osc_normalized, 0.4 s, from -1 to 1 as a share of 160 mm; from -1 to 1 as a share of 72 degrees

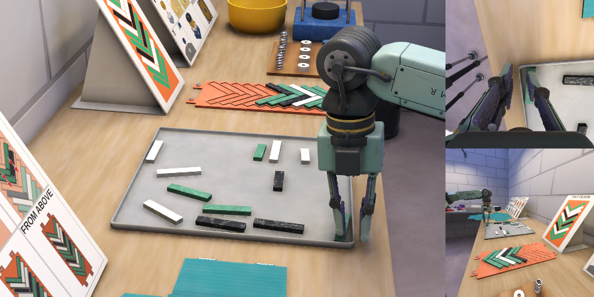R 503 263 38, -11 2 -99, 99 -11 -11, 21. Base. Camera 563 1111 586, 13 -88 -46, -99 -15 1

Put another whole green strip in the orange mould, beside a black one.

[0.020, -0.053, -0.039, 0.001, 0.006, 0.000, 0.64, 0.000, 0.000, 0.000]
